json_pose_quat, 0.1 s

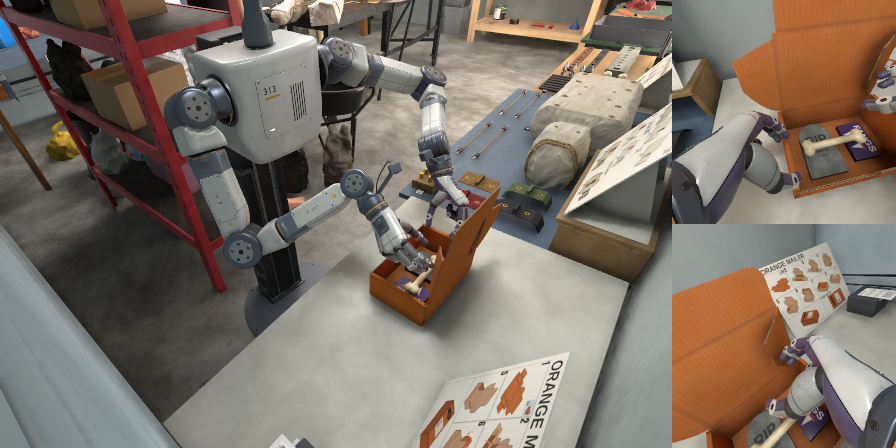R 580 6 932, 59 49 -64, 64 -77 0, 63, tips 15 8 124, 24 87 125, 6 85 125, -10 40 66, -21 39 59. L 526 170 872, 4 -51 -86, -98 -17 5, 56, tips 16 -11 125, 24 -81 126, 6 -83 125, -10 -40 67, -22 -39 60. Base. Camera 901 -546 1555, -57 51 -65, 70 72 -5
{"right": {"position": [0.580, 0.006, 0.932], "rotation": [0.145, -0.851, -0.309, -0.399], "gripper": 0.063, "thumb": [0.015, 0.008, 0.124], "index": [0.024, 0.087, 0.125], "middle": [0.006, 0.085, 0.125], "ring": [-0.010, 0.040, 0.066], "little": [-0.021, 0.039, 0.059]}, "left": {"position": [0.526, 0.170, 0.872], "rotation": [0.192, 0.742, -0.614, 0.187], "gripper": 0.056, "thumb": [0.016, -0.011, 0.125], "index": [0.024, -0.081, 0.126], "middle": [0.006, -0.083, 0.125], "ring": [-0.010, -0.040, 0.067], "little": [-0.022, -0.039, 0.060]}, "base": [0.000, 0.000, 0.000]}

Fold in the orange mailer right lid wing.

{"right": {"position": [0.565, -0.018, 0.931], "rotation": [0.178, -0.823, -0.382, -0.382], "index": [0.025, 0.087, 0.125], "little": [-0.021, 0.040, 0.059]}, "left": {"position": [0.524, 0.171, 0.859], "rotation": [0.186, 0.742, -0.618, 0.182], "gripper": 0.055, "thumb": [0.002, -0.012, 0.123], "index": [0.023, -0.081, 0.126], "middle": [0.006, -0.084, 0.125], "little": [-0.021, -0.039, 0.060]}}
